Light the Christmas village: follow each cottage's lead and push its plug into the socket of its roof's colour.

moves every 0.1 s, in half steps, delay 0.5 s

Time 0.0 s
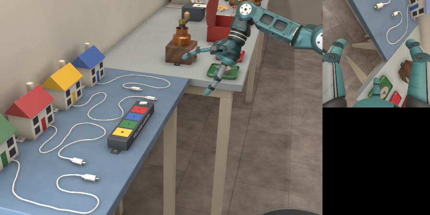C529 R535630552440577523491464593148t500416653i573542653m427542653e620586515

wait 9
R500498500502498499500
R504492501512486498500t500506500i495497500m505497500
R507486502524470496500t500512500i490494500m510494500
R509484501539454489500t500511500i490494500m510494500
R509484501547444482500t500509500i491495500m509495500
R509484501552440478500t500506500i491495500m509495500
R509486503553438476500t500505500i491495500m509495500
R509486501552438474500t500505500i491495500m509495500
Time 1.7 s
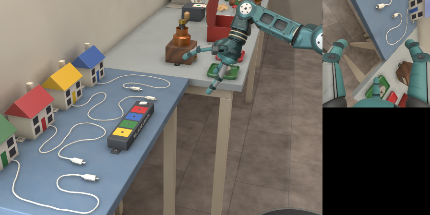C529 R536629552439576524483459590144t500420653i569540653m431540653e620586515

R509486501552440472500t500507500i491495500m509495500
R509488501554440471500t500508500i490494500m510494500
R509488501553440470500t500508500i490494500m510494500
R511488501553440470500t500508499i490494498m510494498
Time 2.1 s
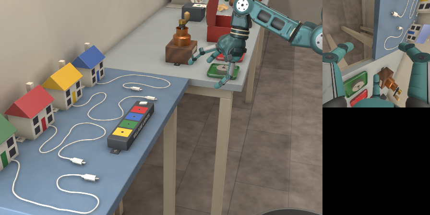C529 R538626553439575525445437555116t500432653i557533653m443533653e619586515

R509488503551440470500t500508500i490494493m510494493
R509488503551440468500t500508500i490494488m510494488
R511486503550440466500t500510498i489494486m511494486
R511488503549440465500t500512493i492495491m508495491
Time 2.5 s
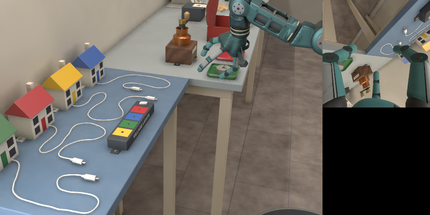C529 R540623553443577527419441496093t500441653i546526653m454526653e618586515

R511488501547440465500t500512489i497498495m503498495
R511488501544442466500t500512487i498499499m502499499
R511486503538448468500t500511492i496498498m504498498
R511486503525460475500t500512498i486492492m514492492
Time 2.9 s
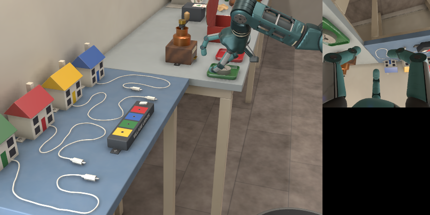C529 R542620554448579532423473442065t500451653i532518643m468518643e621586514

R511488503515472480500t500497502i501500500m499500500
R508492504507486489500t500497498i504502502m496502502
Rt500499496i506503503m494503503
Rt500502497i502501501m498501501
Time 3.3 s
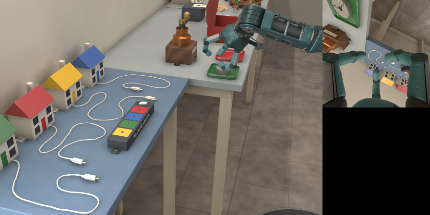C529 R545617554453580537456515412045t500467639i526515637m474515637e628586513

Ri501501501m499501501
B501500501
B508500511
B521501529
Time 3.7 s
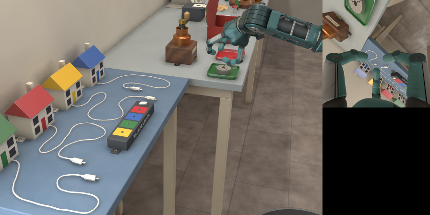C529 R547615555457582537475529408040t500469638i524514636m476514636e632585513

R496502499 B532501546
B537502551
B534501547
B524501532
B510500514
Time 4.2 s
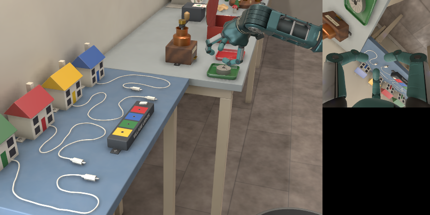C529 R546615554456582537475528407041t500471636i525514637m475514637e631585513

R514494497 B502500502
B500500500
B501500502
B503500504
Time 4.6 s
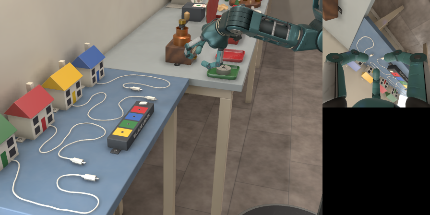C529 R525616547452582530488528405041t500471636i525514637m475514637e617585518

B505500506
B506500508
B506500509
B506500509
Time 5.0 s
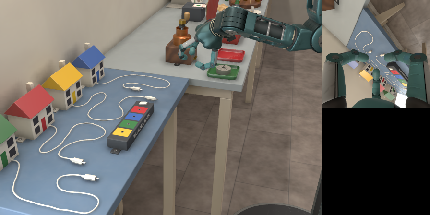C529 R523615545450582529491528405041t500471636i525514637m475514637e614585519

B507500510
B508500511
B509500512
B509500513
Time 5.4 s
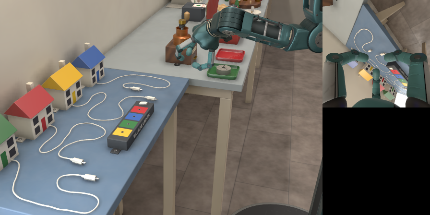C529 R520615544450582528492528404041t500471636i525514637m475514637e612585520

B510500513
B510500514
B510500514
B510500515
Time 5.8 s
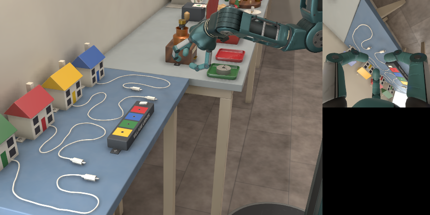C529 R517615542449582527495528404041t500471636i525514637m475514637e609585520

B511500515
B511500515
B511500515
B510500515
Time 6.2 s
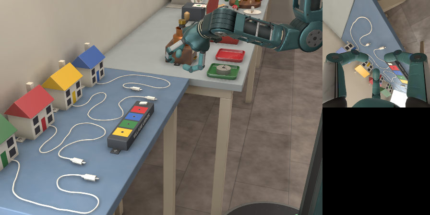C529 R511615539448582525499528404041t500471636i525514637m475514637e604585521

B510500514
B510500514
B510500514
B510500513
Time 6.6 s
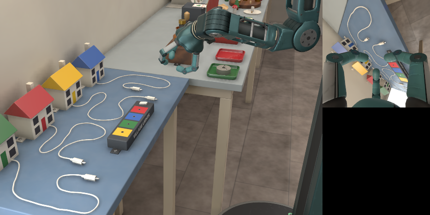C529 R506615535447582522503528404041t500471636i525514637m475514637e600585521

B509500512
B508500512
B508500511
B507500510
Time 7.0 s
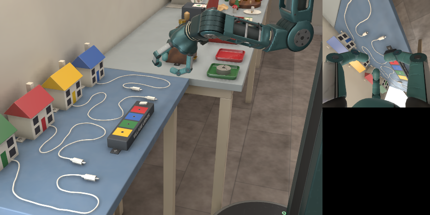C529 R501615532446582520508528404041t500471636i525514637m475514637e595585522

B506500508
B505500507
B505500506
B504500506
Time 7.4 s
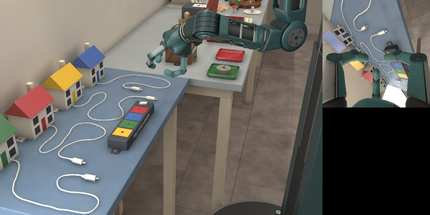C529 R496615528446582518511528405041t500471636i525514637m475514637e591585522

B503500504
B502500503
hold
hold
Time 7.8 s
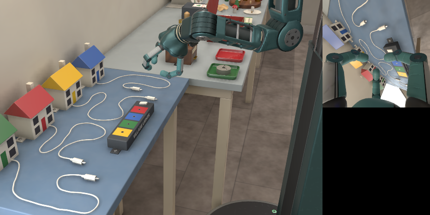C529 R493615526445582517514528405041t500471636i525514637m475514637e588585522

hold
hold
hold
hold
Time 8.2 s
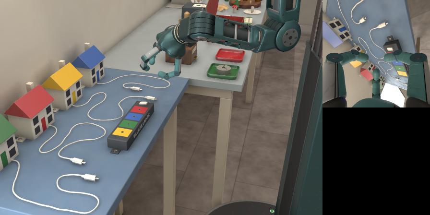C529 R491615524445582516515528405041t500471636i525514637m475514637e586585522

hold
hold
hold
hold
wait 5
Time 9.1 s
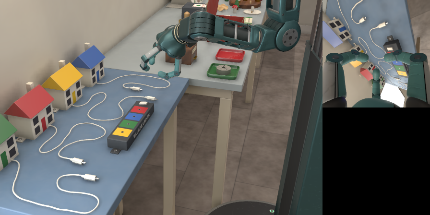C529 R491615524445582516515528405041t500471636i525514637m475514637e586585522

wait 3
B497500504
B489500517
B477499534
B467499550
R509496497 B459498559
R509496497 B455497565
B455497566
B460498559
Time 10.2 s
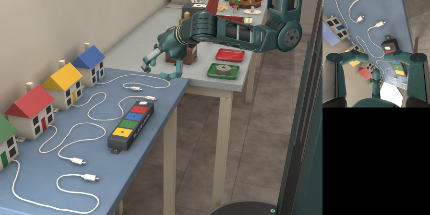C529 R493616521445582514518528406041t500471636i525514637m475514637e588585522

B467498547
B477499534
R494502500 B489500516
R494502500 B498500510
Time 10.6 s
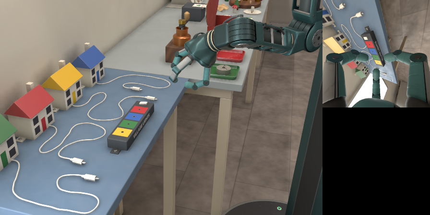C529 R514615501443582504535529411041t500471636i525514637m475514637e604585520

R492504501 B502500520
B503500539
R501500497 B503500554
B503500563
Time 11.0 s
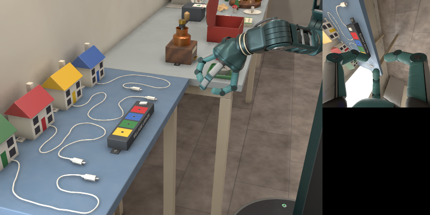C529 R530615491442582496546529416041t500471636i525514637m475514637e618585522

B503500564
B503500558
B502500546
B502500531
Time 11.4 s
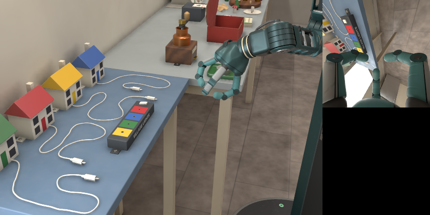C529 R530615483444582491553528420041t500471636i525514637m475514637e618585521

R499500503
B507500497
B518499485
B532499477
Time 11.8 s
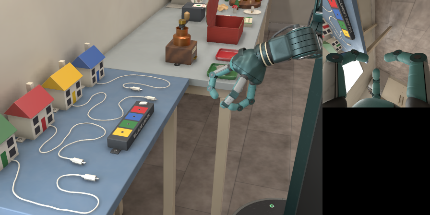C529 R538615465446582481567528431041t500471636i525514637m475514637e617585518

R489504497 B543499472
R488506496 B552498467
B558498461
B562498460
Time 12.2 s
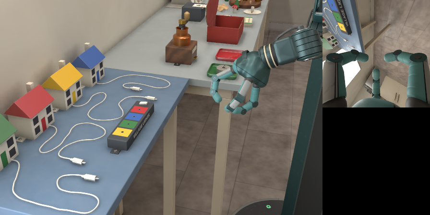C529 R538615462446582480569529433041t500471636i525514637m475514637e616585517

B563498459
B560497459
B555498462
B547498469
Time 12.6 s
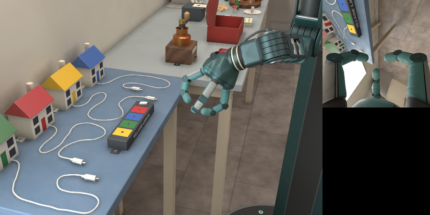C529 R515615461445582485562528427041t500471636i525514637m475514637e601585509

B537499476
B525499484
B512499493
hold
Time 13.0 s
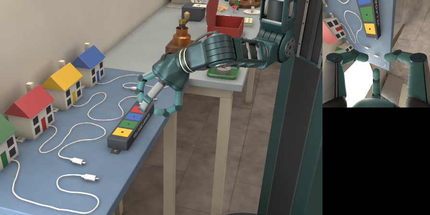C529 R486615462443582492552528419041t500471636i525514637m475514637e576585499

R506496500
hold
hold
hold
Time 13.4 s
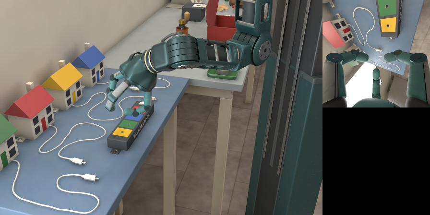C529 R469616464443582496547528416041t500471636i525514637m475514637e560585495

hold
hold
hold
hold
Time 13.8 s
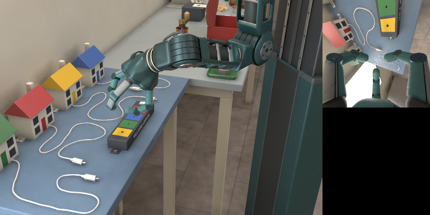C529 R470615464443582496547528416041t500471636i525514637m475514637e560585495

B500500500
R498508501e500506500
R498522501e500522500
R500536500e500536500
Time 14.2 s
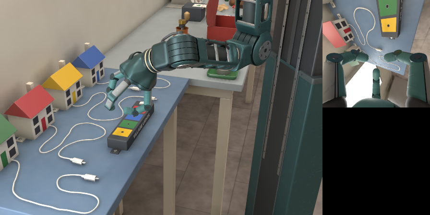C529 R470615464443582496547528416041t500471636i525514637m475514637e560585495

R502544499e500542500
R502548499e501542502
R500542500e500542500
R498528501e499538498
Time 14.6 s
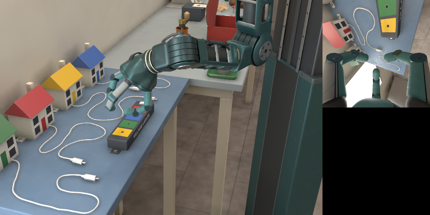C529 R470616464443582496547528416041t500471636i525514637m475514637e560586495

hold
R500502500
hold
hold
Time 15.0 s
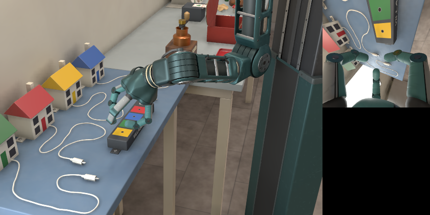C529 R470626464443582496547528416041t500471636i525514637m475514637e560594495

hold
R506498532499500498500
R512496568499502492500
R518494597496510476500
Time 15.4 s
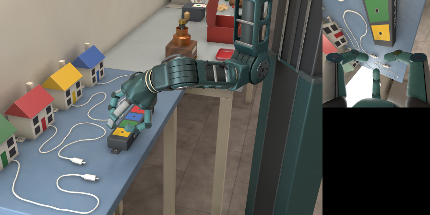C529 R470629464443582496547528416041t500471636i525514637m475514637e560599495

R519492614493516460500
R517492614492518452500
R515494607493518448500t500499500
R513496603493520448500
R513494603493520448500
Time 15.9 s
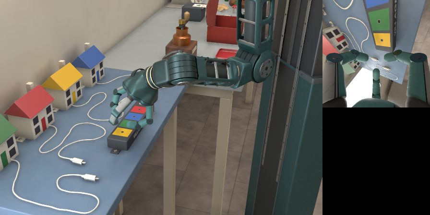C529 R471629471445584496547527416041t500471636i525514637m475514637e564598496

R513494603492518446500
R513496603492518446500
R515498607495520447500
R515504607495518447500
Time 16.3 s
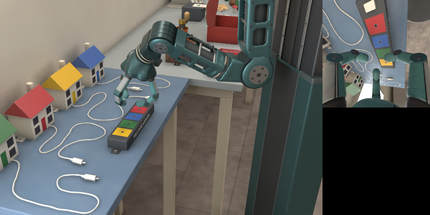C529 R476627495475597495542506409041t500471636i525514637m475514637e558599488

R515524596495516453500
R512542580496514463500
R509548552499508479500
R504542526
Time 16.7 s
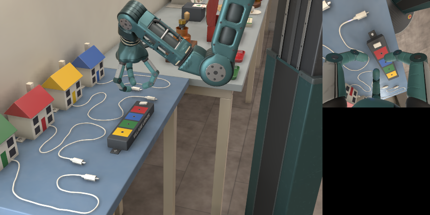C529 R480627518513599489527486405042t500470636i525514637m475514637e534598492

R503524508
R500508500
hold
hold
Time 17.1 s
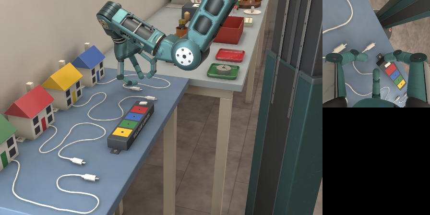C529 R484631538544588481508475404042t500470636i525514637m475514637e518591504

hold
R504512494499500496500t500505500i496497500m504497500
R511526488496500493500
R513532487496500493500t500505501i495497500m505497500
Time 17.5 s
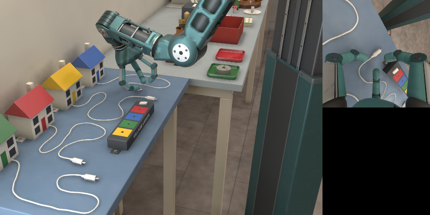C529 R485637542546586481506475403042t500470636i525514637m475514637e518590505

R511534488497500492500t500503501i495497500m505497500
R508532493t500503500i495497500m505497500
R503528497t500503500i495497500m505497500
R500520500t500504500i495497500m505497500
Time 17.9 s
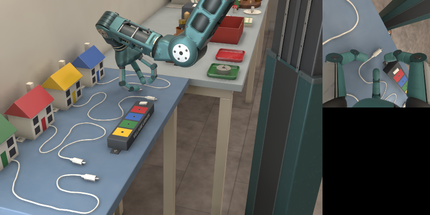C529 R485638541547586481506475403040t500471636i524514637m476514637e518590505

R500514500t500504500i495497500m505497500
Rt500504500i495497500m505497500
Rt500504500i498499500m505497500
Rt500505500i499500500
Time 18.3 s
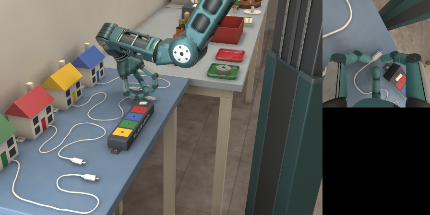C529 R488645539552583479505472404027t500477637i518510637m482510637e518591505

Rt500505500
Rt500505500m500500499
Rt500501499i497498499m503498498
R502498499t500502497i495497497m505497496
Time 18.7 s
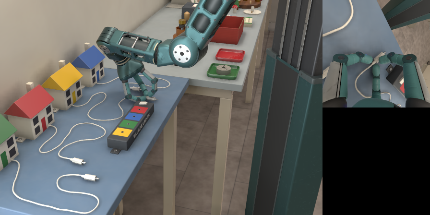C529 R488647539551583479505473404015t500482637i513508637m488507637e518591505

R502488499
R502476499501500502500t500503498i496498498m505497497
R500464500501500504500m505497497
R502456499503500508500t500503498i497498498m506497496
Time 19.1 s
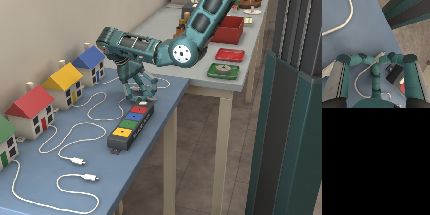C529 R488648539551583479505472404011t500487637i514508636m490506637e518591505

R502452499503500509500t500504498i497498499m507496496
R502468499502500506500t500505498i497498499m507496495
Ri497498499m507496495
R500500500500500500500t500506496i496498497m509495493
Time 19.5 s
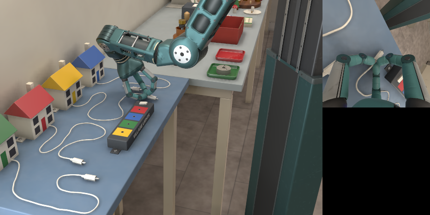C529 R488645539551584479505472404006t500487635i510506634m492505636e518591504

Rt500507496i495497497m510494492
hold
R499496498
R498474494503500509500m511494492
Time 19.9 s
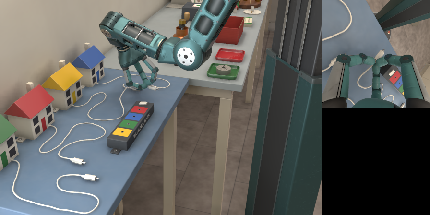C529 R488636539546587481507475403003t500488636i507504633m493504637e521592503

R497448486506500519500
R497434472509500533500
R495432460513498544500t500508494i494496495m512493490
R492444444514498548500t500509494i492496494m513492489
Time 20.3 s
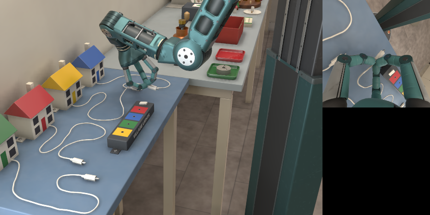C529 R488636539546587481507475403002t500489636i507504633m492504637e521592503

R490462432515500550500t500510493i491495493m515492488
R485480425515500552500
R484492421515500550500t500510493
R485498418513500551500
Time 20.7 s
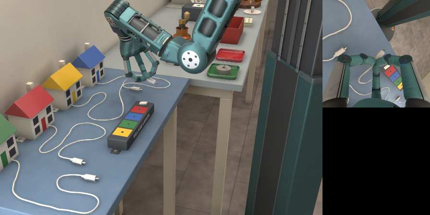C529 R487627536533593485510480402002t500489636i507504634m492504637e525594501

R485502417513500552500
R484504415513500552500
R481504411513498551500
R478506404514498548500
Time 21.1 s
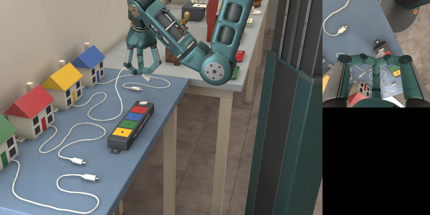C529 R483618522495600497515497401001t500489636i506503634m492504637e540599491

R475510401513498546500
R476520405510498541500t500510493
R480534414506498532500
R486538439503500516500
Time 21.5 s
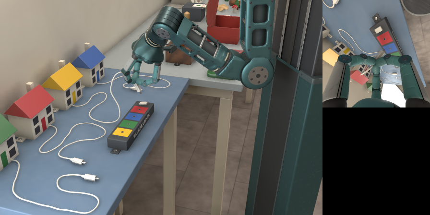C529 R479618504458591508513515402001t500489636i506503634m492504637e564599489

R491536467i491495493
R496524487i492495494
Rt500507495i495497496m512493491
hold
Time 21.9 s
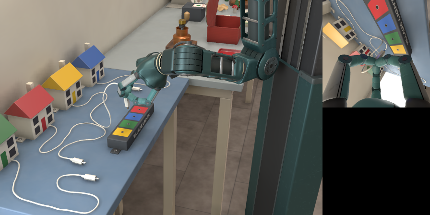C529 R474620484431570516507529404001t500490636i506503634m492504637e565598499

hold
R500500500499500498500
hold
hold
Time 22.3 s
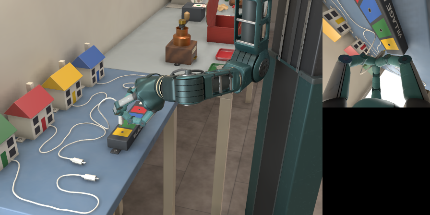C529 R471627475426565517505531405001t500490637i506503634m492504638e560599497

R503510501504496499500
R504520501506492498500
R504520501506494498500
R502514499502498499500
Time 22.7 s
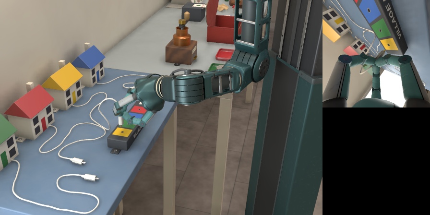C529 R471627475426565517505530405001t500490637i506504634m492504638e560599497

R500512500
R500512500
R500514500
R498518501t500508494i494496495m513493490
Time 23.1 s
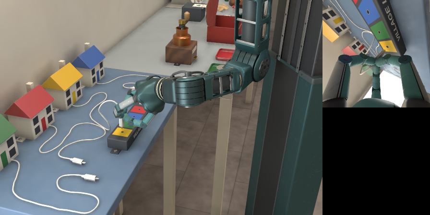C529 R472629475426566516508532406001t500490637i506504634m492504638e561598497

R498524501t500509494i493496494m514492489
R496526501t500510493i492495494m515491488
R496522501i491495493m516491487
hold
